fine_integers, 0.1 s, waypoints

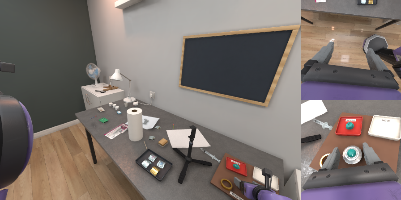R 609 -346 43, 80 -6 -60, -8 -100 0, 66. L 350 466 436, 32 -21 -92, -62 -78 -3, 94. Base. Camera 141 19 628, 91 19 -37, 21 -98 0
60873,-34587,4321,27735,-1049,13897,6617,34979,46583,43563,28196,-9932,5761,9400,0,0,0

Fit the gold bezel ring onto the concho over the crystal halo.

60831,-34392,5521,27677,-1183,13935,6617,34924,46606,43493,28195,-9932,5763,9400,55,0,-5
